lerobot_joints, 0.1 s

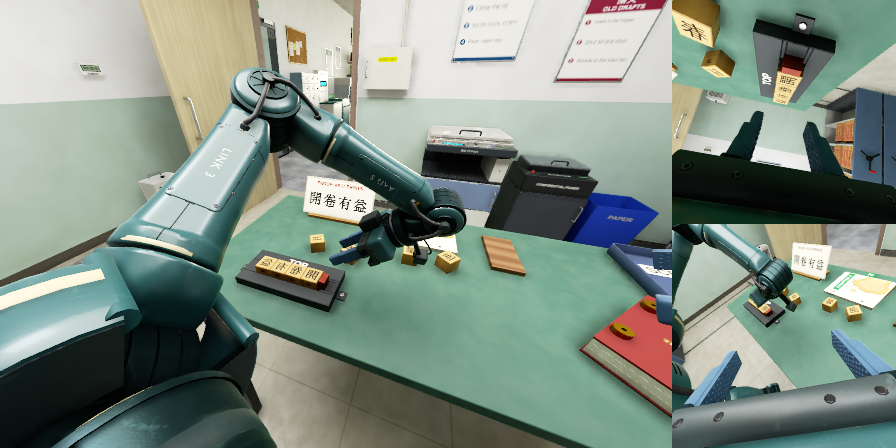R joints 56 35 -17 119 -79 86 -3, 399 -83 293, 14 88 -46, 97 -21 -12, 110. L joints 122 27 -131 105 -74 114 -9, 386 286 143, -27 75 -60, -94 -34 0, 50. Torso joints 352. Base. Camera 98 57 442, 65 55 -53, 65 -76 0
{"right_j1.pos": 56.3, "right_j2.pos": 35.1, "right_j3.pos": -17.1, "right_j4.pos": 118.8, "right_j5.pos": -79.2, "right_j6.pos": 85.7, "right_j7.pos": -3.1, "right_grip.pos": 100, "left_j1.pos": 121.9, "left_j2.pos": 26.7, "left_j3.pos": -130.9, "left_j4.pos": 104.7, "left_j5.pos": -73.6, "left_j6.pos": 113.6, "left_j7.pos": -8.6, "left_grip.pos": 45, "t1.pos": 352.2, "forward.pos": 0.0, "left.pos": 0.0, "turn_left.pos": 0.0}

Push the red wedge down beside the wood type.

{"right_j1.pos": 56.2, "right_j2.pos": 35.2, "right_j3.pos": -17.1, "right_j4.pos": 118.8, "right_j5.pos": -79.2, "right_j6.pos": 85.7, "right_j7.pos": -3.1, "right_grip.pos": 100, "left_j1.pos": 122.4, "left_j2.pos": 25.9, "left_j3.pos": -130.2, "left_j4.pos": 103.9, "left_j5.pos": -72.8, "left_j6.pos": 114.6, "left_j7.pos": -8.9, "left_grip.pos": 73, "t1.pos": 352.3, "forward.pos": -0.1, "left.pos": 0.0, "turn_left.pos": 0.0}
